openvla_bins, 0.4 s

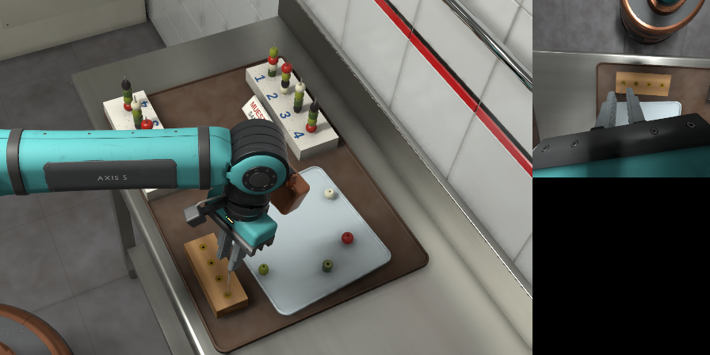R -59 128 1125, -21 70 68, -67 -61 42, 17. Camera 1132, 5 -61 -79

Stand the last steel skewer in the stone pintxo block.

128 139 143 128 128 128 40
